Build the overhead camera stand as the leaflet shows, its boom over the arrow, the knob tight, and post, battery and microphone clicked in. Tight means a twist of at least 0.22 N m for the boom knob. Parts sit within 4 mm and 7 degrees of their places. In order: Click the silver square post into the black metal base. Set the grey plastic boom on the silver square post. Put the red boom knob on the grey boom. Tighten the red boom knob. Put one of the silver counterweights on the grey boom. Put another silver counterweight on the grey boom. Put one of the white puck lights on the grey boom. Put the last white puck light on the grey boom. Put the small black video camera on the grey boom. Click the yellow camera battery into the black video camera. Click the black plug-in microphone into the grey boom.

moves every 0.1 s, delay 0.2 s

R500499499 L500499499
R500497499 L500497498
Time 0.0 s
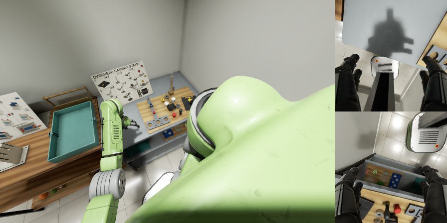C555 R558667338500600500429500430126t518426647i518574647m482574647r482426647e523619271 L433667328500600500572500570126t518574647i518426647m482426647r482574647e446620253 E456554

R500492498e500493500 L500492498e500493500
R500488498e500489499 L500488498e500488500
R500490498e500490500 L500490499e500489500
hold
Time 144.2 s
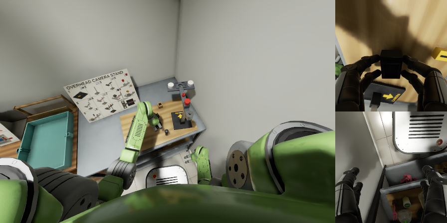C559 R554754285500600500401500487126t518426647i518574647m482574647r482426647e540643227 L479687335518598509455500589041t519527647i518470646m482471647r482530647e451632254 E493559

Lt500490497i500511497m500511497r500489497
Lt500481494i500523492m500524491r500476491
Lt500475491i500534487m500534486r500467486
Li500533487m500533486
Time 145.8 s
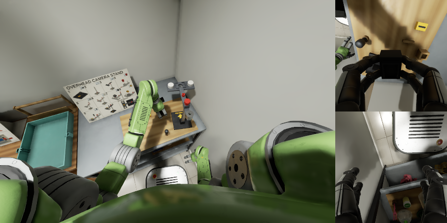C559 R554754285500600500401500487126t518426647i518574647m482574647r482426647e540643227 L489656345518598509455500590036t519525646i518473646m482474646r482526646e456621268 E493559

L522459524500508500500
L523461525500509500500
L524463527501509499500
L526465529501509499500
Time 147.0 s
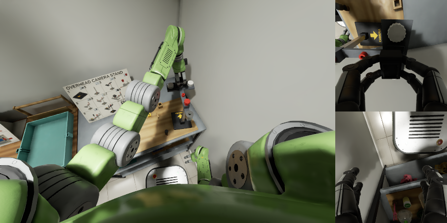C559 R554754285500600500401500487126t518426647i518574647m482574647r482426647e539643226 L519625382520598501487501599036t519525646i518473646m482474646r482526646e477577310 E493559

L499500499
hold
hold
L499500499
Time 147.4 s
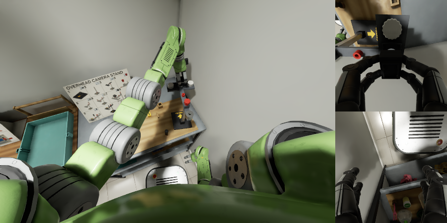C559 R554754285500600500401500487126t518426647i518574647m482574647r482426647e539643226 L521626385521598502487500599036t519525646i518473646m482474646r482526646e478575312 E493559

hold
L498499498
hold
hold
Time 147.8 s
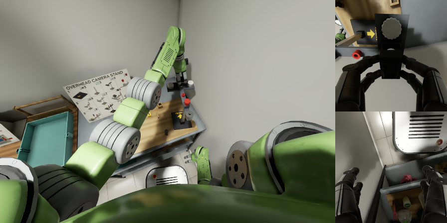C559 R554754285500600500401500487126t518426647i518574647m482574647r482426647e539643226 L521626385521598503487500599036t519525646i518473646m482474646r482526646e478575312 E493559

L498499498
hold
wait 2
L498500498499502501500
L498501498498503501500
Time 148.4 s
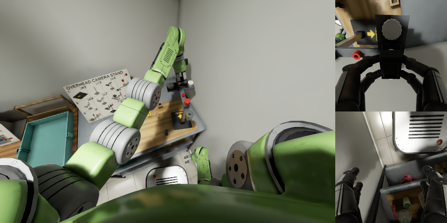C559 R554754285500600500401500487126t518426647i518574647m482574647r482426647e539643226 L520626384521598503487500599036t519525646i518473646m482474646r482526646e478576312 E493559

L498501498498503501500
L498502499
L498503499
L498503498
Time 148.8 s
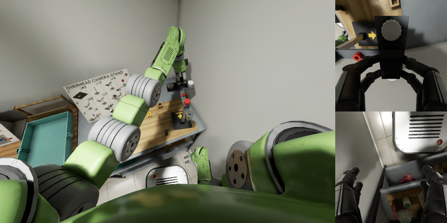C559 R554754285500600500401500487126t518426647i518574647m482574647r482426647e539643226 L520627384519598500490502599036t519525646i518473646m482474646r482526646e478573313 E493559

L499503498
L499503498
L499504498
L499504498
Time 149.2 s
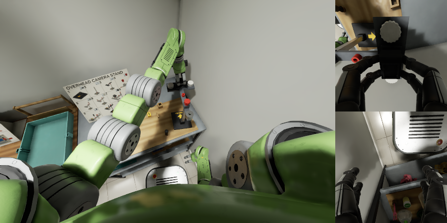C559 R554754285500600500401500487126t518426647i518574647m482574647r482426647e539643226 L520629385519598499490503599036t519525646i518473646m482474646r482526646e478573313 E493559

L499504498
L499504498
L499504498
L498504498
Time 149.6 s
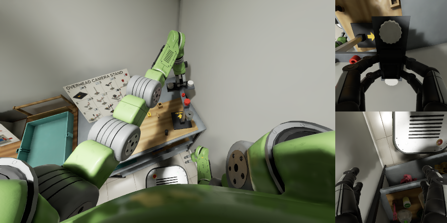C559 R554754285500600500401500487126t518426647i518574647m482574647r482426647e539643226 L520631385519598499490502599036t519525646i518473646m482474646r482526646e478574313 E493559

L498504498
L499503498
L499501498
Lr500470488
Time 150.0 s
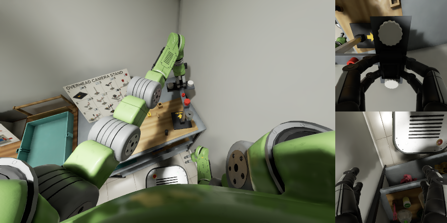C559 R554754285500600500401500487126t518426647i518574647m482574647r482426647e539643226 L520633385519598499490502599036t519525646i518473646m482474646r482526646e478576313 E493559

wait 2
Lt500488497i500517495m500517495r500484496
L499499498t500501500i500501500m500501500r500499500
Li500499500m500499500r500501500
Lt500501500i500499500m500499500r500501500
Lt500501500i500499500m500499500r500501500
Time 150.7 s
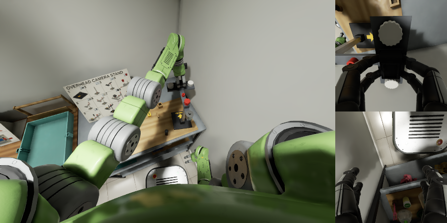C559 R554754285500600500401500487126t518426647i518574647m482574647r482426647e539643226 L520633385519598500490502599037t519525646i518472646m482473646r482526646e478576313 E493559

Lt500502500i500498500m500498500r500502500
Lt500506500i500496500m500496500r500505500
Lt500505500i500496500
Li500498500r500503500
hold
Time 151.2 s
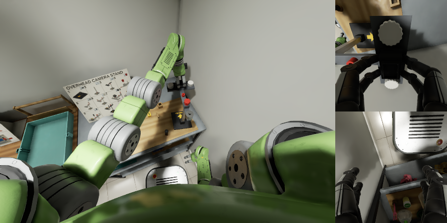C559 R554754285500600500401500487126t518426647i518574647m482574647r482426647e539643226 L520633385519598499490502599044t519529646i518469646m482470647r482530646e478576313 E493559

hold
hold
hold
L498498497
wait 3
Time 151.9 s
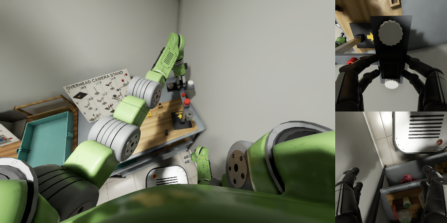C559 R554754285500600500401500487126t518426647i518574647m482574647r482426647e539643226 L520633384519598499490502599049t519532646i518467646m482468647r482532646e478576313 E493559

L499489499t500498500i500503500m500503500r500498500
L498479498t500497500i500505500m500505500r500496500
L491474494500501500500t500490498i500515497m500515497r500485497
L481478488500504500500t500499500i500502500m500502500r500498500e491507495
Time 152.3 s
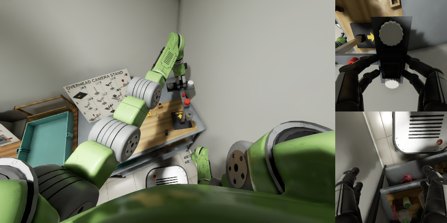C559 R554754285500600500401500487126t518426647i518574647m482574647r482426647e539643226 L520633384519598499490503599049t519532646i518467646m482468647r482532646e478575313 E493559

L468484481500511500500m500497501r500502501e483516490
Re501499502 L457493475500518501500e478515484
L453505472500524501500
L454516471499527501500m500499500
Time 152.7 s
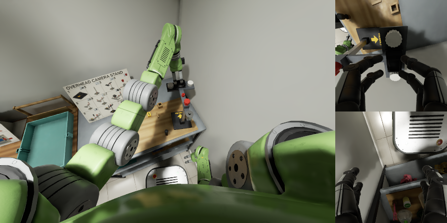C559 R553754285500600500401500487126t518426647i518574647m482574647r482426647e539643226 L512623380519598499498502600039t519528646i518474646m482474646r482526646e474578310 E493559

L456524474499528500500
L459531477499528500500
L462537481499527500500
L464541485498527499500e484518492
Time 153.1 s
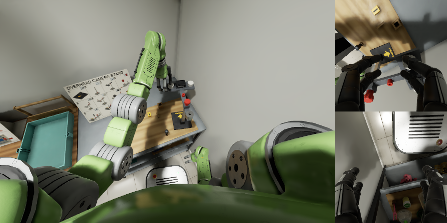C559 R554754285500600500401500487126t518426647i518574647m482574647r482426647e540643227 L494628370518598494534500594042t519530646i518471646m482471647r482529647e464585301 E493559

L466544489498528498500e486519496
L468545492499527498500e487518499
Re500500499 L469546494499527497500e488521501
L470547495500526497500
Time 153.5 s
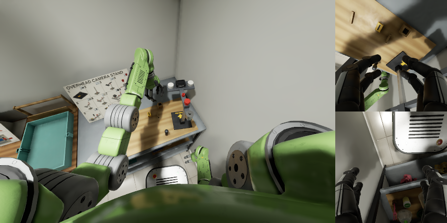C559 R554753285500600500401500487126t518426647i518574647m482574647r482426647e539643226 L478645364515598485568500573042t519530646i518471646m482471647r482529647e457592297 E493559

L473546496500524497500
L476544497500520497500
Re500499501 L481537498500513498500e492519505
L486527498501506499500
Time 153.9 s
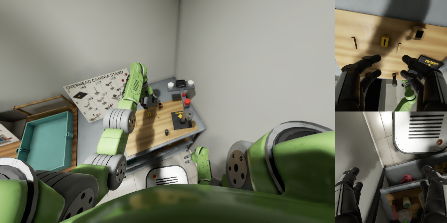C559 R554753285500600500401500487126t518426647i518574647m482574647r482426647e540643226 L466664362513597479590497543042t519530646i518471646m482471647r482529647e452599298 E493559

L492513499
hold
hold
hold
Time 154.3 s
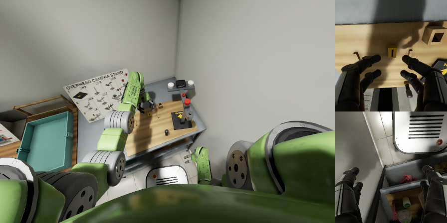C559 R554753285500600500401500487126t518426647i518574647m482574647r482426647e540643226 L460677361512596477595495531042t519530646i518471646m482471647r482529647e449605299 E493559

L500500499
L500500499
L501500500
hold
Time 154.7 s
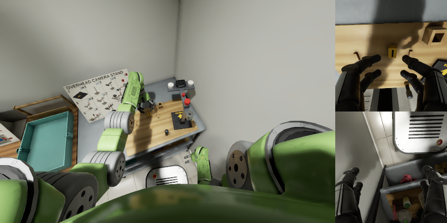C559 R554753285500600500401500487126t518426647i518574647m482574647r482426647e540643226 L460677361512597477595495531042t519530646i518471646m482471647r482529647e449606299 E493559

hold
hold
L504507492t500495500i500504500m500504500r500496500
L508516487499499500500t500494499i500508498m500509498r500491498
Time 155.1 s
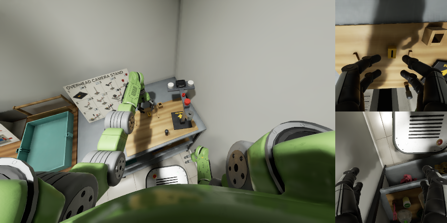C559 R554753285500600500401500487126t518426647i518574647m482574647r482426647e540643226 L460677362512597477595495531042t519530646i518471646m482471647r482529647e450606299 E493559

L508523486t500499500i500501500m500502500r500498500
L506524490t500497500i500504500m500505499r500495499
L503523494t500490498i500513497m500513496r500487496
L501518498t500499500i500502500m500503500r500497500
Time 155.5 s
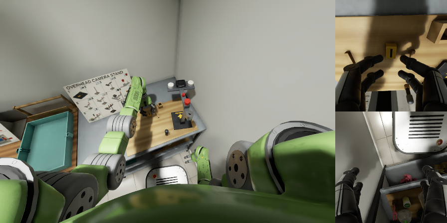C559 R554753285500600500401500487126t518426647i518574647m482574647r482426647e540643226 L463685357512596476595496532034t519526646i518476646m482476646r482524646e450610297 E493559

L500510499i500496501m500496501r500504501
Li500491503
Li500495501r500506501
hold
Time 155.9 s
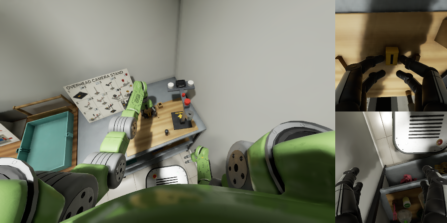C559 R554753285500600500401500487126t518426647i518574647m482574647r482426647e540643226 L463691357512596476595496532030t519524646i518478646m482479646r482521646e451613296 E493559

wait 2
Li500501500
L499498499
hold
L500499499
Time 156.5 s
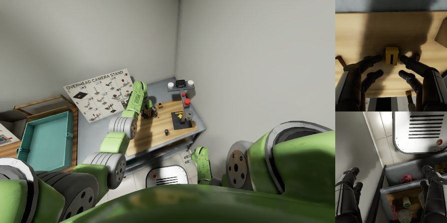C559 R554753285500600500401500487126t518426647i518574647m482574647r482426647e540643226 L463691357513596476595496532034t519525646i518475647m482476646r482525646e451613296 E493559

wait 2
Lt500496500i500505500m500505500r500495500
Lt500490500i500511500m500510500r500489500
Lt500489500i500512500m500511500r500489500
Lt500490500i500510500m500510500r500489500
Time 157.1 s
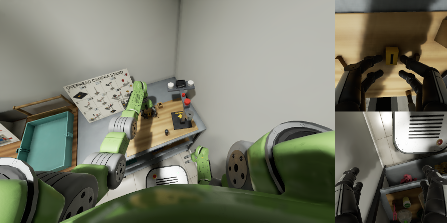C559 R554753285500600500401500487126t518426647i518574647m482574647r482426647e540643226 L463691357513596476595496532032t519524646i518476647m482476646r482524646e451613296 E493559

Lt500489495i500519492m500516493r500484493
Lt500476486i500537477m500531480r500469480
Lt500467479i500547465m500537471r500463471
Lt500467479i500545467m500531476r500469476
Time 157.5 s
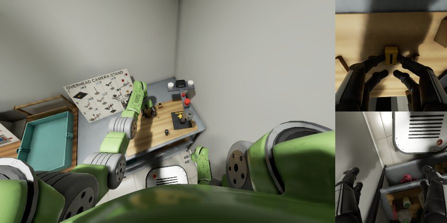C559 R554753285500600500401500487126t518426647i518574647m482574647r482426647e540643226 L463690357513596477595496532020t519518648i518481648m482490645r482510645e451613296 E493559

Lt499463478i500548465m500534475r500466475
hold
hold
L501487500
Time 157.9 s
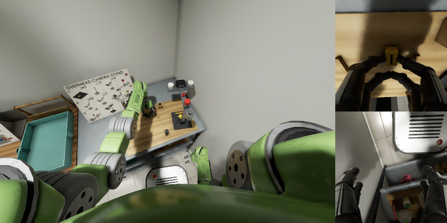C559 R554753285500600500401500487126t518426647i518574647m482574647r482426647e540643226 L463691356513596476595496532018t519517645i518483646m482495641r482505641e451613296 E493559

L502474502
L507462505
L512456508500499500500
L516452511500496500500
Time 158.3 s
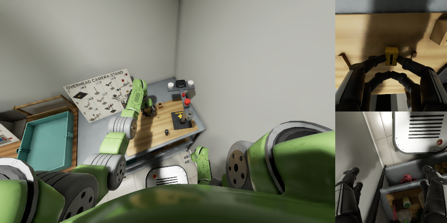C559 R554753285500600500401500487126t518426647i518574647m482574647r482426647e540643226 L464686357513596477595495532018t518517646i518483646m482495641r482505641e451611296 E493559

L518453512500491501500
L520453512501483502500
L520453512501476502500
L521453511501473502500
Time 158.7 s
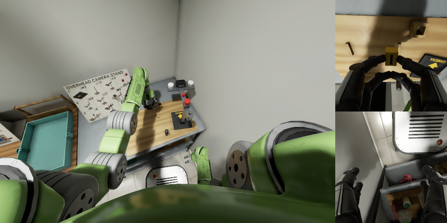C559 R554753285500600500401500487126t518426647i518574647m482574647r482426647e540643226 L470667362514597478592496538018t518517646i518483646m482495641r482505641e454603298 E493559

L523455511501473502500
L525456511501473501500
L527457511501473500500
L528459511501472500500
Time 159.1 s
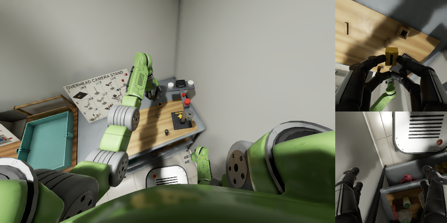C559 R554753285500600500401500487126t518426647i518574647m482574647r482426647e540643226 L479647367517598486572497570018t518517645i518483646m482495641r482505641e457596300 E493559

L531460511501472499500
L533464511501472498500
L537467512500473498500
L540474512500473497500
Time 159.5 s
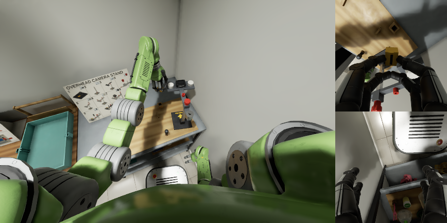C559 R554753285500600500401500487126t518426647i518574647m482574647r482426647e540643226 L492630373521598495538496592018t518517645i518483646m482495641r482505641e462591303 E493559

L543481514500474497500t501465479i499549464r500466474
L544492515500480497500i499549464
L542500515501486497500i499549464
L532505512501493498500i499549464
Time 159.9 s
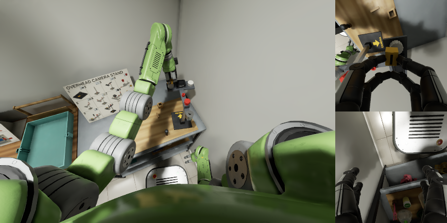C559 R554753285500600500401500487126t518426647i518574647m482574647r482426647e540643226 L509619379524597504499496600018t518517645i518483646m482495641r482505641e471586308 E493559

L521506508i499549464
L509504504i499549464
Li499549464
Li499549464
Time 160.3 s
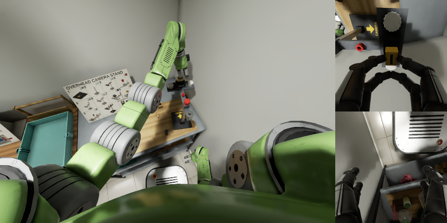C559 R554753285500600500401500487126t518426647i518574647m482574647r482426647e539643226 L522619384525597506486497599018t519517645i518483646m482495641r482505641e478580312 E493559

Li499549464
Li499549464
Li499549464
L499500498i499549464
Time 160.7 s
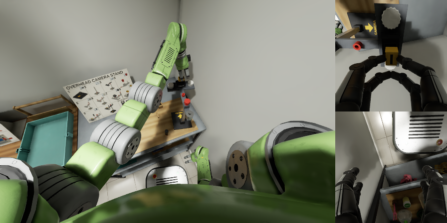C559 R554753285500600500401500487126t518426647i518574647m482574647r482426647e539643226 L524620385525596507486496599018t519517645i518483646m482495641r482505641e479580312 E493559

L499501498500499498500i499549464
L498502498i499549464
L497502498500500498500i499549464
L498503497500500498500i499549464
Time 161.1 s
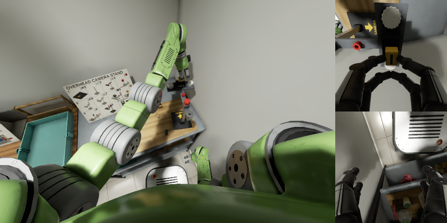C559 R554753285500600500401500487126t518426647i518574647m482574647r482426647e539643226 L524621385526596507486497599018t519517645i518483646m482495641r482505641e478581312 E493559

L498503498i499549464
L499503498i499549464
L499503498i499549464
L499504498i499549464
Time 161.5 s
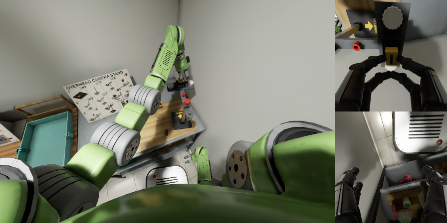C559 R554753285500600500401500487126t518426647i518574647m482574647r482426647e539643226 L524622385529596507485497599018t519517645i518483646m482495641r482505641e478583311 E493559

L498503499
L498502499
hold
hold
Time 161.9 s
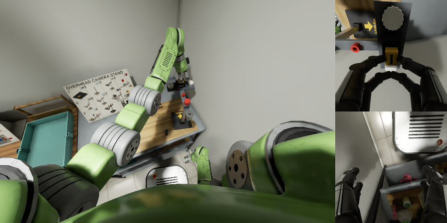C559 R554753285500600500401500487126t518426647i518574647m482574647r482426647e539643226 L524624385529596507485497599018t519517645i518483646m482495641r482505641e477584311 E493559

L499503498
L499506499
L499508498
L499510498
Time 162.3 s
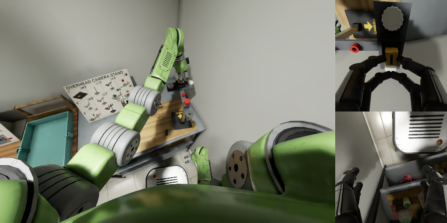C559 R554753285500600500401500487126t518426647i518574647m482574647r482426647e539643226 L524624385529596508485497599018t519517645i518483646m482495641r482505641e477584311 E493559

L500513499
L500514499
L499513498
L499513498
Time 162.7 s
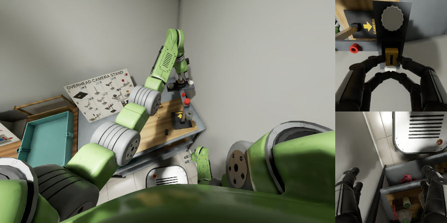C559 R554753286500600500401500487126t518426647i518574647m482574647r482426647e540643227 L524625386528596508485496599017t519517645i518483646m482495641r482505641e478585312 E493559

hold
hold
L499509498t500472486i500539477m500527482r500473482
L499505498t500490496i500515495m500510495r500490495
L499502499t500501500i500500501m500500501r500500501
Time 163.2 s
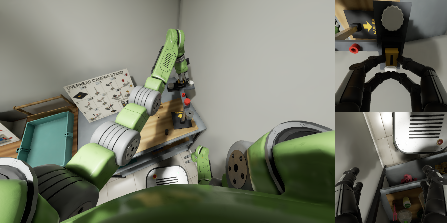C559 R554753286500600500401500487126t518426647i518574647m482574647r482426647e540643227 L524625386528596508485496599017t519517645i518483646m482495641r482505641e478585312 E493559

L499498499t500501500i500499500m500499500r500501500
L499498498t500501500i500499500m500499500r500501500
Lt500502500i500499499m500499499r500501499
Lt500505500i500496499m500493500r500507500
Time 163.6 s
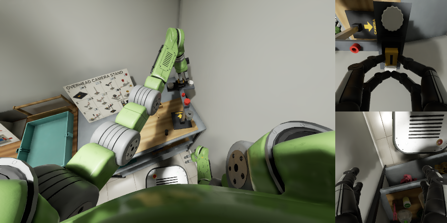C559 R554753285500600500401500487126t518426647i518574647m482574647r482426647e539643226 L524624385528596507485497599023t519519646i518481647m482493643r482507643e478584311 E493559

Lt500506501i500495500m500488503r500512503
Lt500504501m500487504r500513504
Lt500500501i500498500m500490503r500510503
Lm500494501r500506501
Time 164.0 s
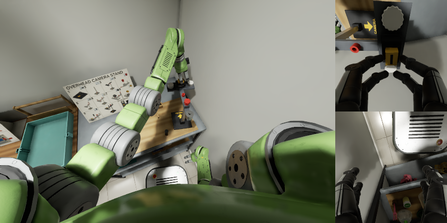C559 R554753285500600500401500487126t518426647i518574647m482574647r482426647e539643226 L524624385529596507485497599032t519525646i518477646m482485644r482515644e478584311 E493559

Lm500496501r500504501
L498499499
hold
L498499498
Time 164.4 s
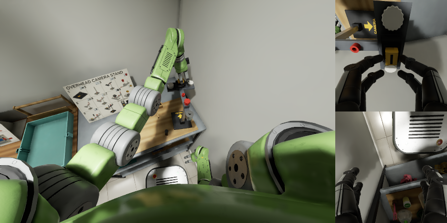C559 R554753285500600500401500487126t518426647i518574647m482574647r482426647e539643226 L524624385529596507485497599032t519524647i518476646m482477646r482523646e477585311 E493559

Li500500501
hold
hold
L499489498t500505500i500495500m500494500r500506500
L497480496t500506500
